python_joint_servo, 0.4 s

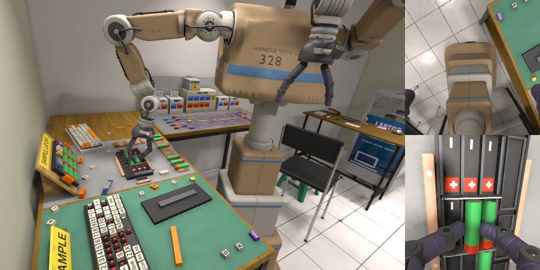R joints -4 87 -94 115 18 -41 146, 27 -523 29, 10 -22 -97, 41 -88 24, 12, tips 0 -15 145, 0 14 146. L joints 120 -13 -91 90 -81 29 -75, 283 -26 380, 0 0 -100, 0 -100 0, 126, tips 0 75 146, 0 -74 147. Torso joints 637. Base. Camera 827 -379 482, -91 14 -38, 10 99 11
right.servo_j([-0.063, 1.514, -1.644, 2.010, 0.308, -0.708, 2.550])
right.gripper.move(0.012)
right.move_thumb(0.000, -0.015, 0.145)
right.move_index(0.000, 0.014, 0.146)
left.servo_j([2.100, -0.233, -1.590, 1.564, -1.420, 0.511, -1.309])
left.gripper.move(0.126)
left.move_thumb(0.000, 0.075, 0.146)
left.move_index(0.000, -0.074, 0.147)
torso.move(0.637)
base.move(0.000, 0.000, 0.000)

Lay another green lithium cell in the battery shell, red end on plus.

right.servo_j([-0.064, 1.518, -1.644, 2.014, 0.310, -0.707, 2.549])
right.gripper.move(0.018)
right.move_thumb(0.000, -0.017, 0.145)
right.move_index(0.000, 0.018, 0.147)
